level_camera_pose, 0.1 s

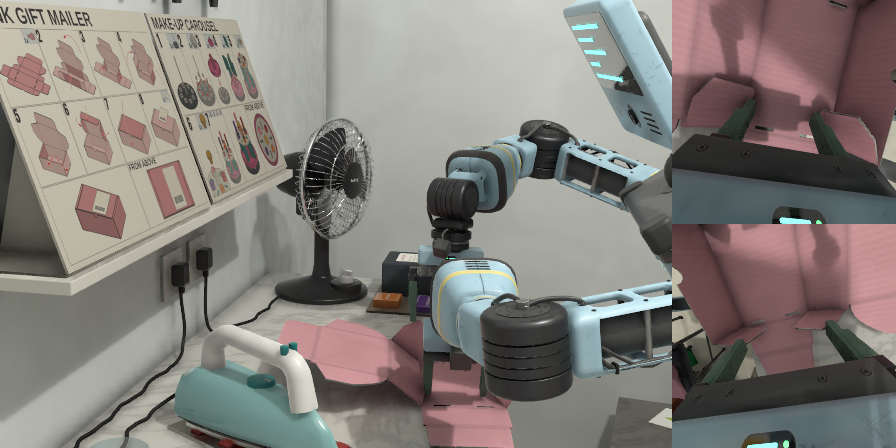R 202 470 1524, -2 100 -7, -100 -1 8, 110. L 195 531 1346, 2 91 41, 100 1 -7, 76. Base. Camera 558, 0 20 98, 100 -1 0
R550618631498600493400499508110 L549633587502591541600501493076 B500500500

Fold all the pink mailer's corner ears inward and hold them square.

R551619631500600493400500508110 L549633587502591541600500494076
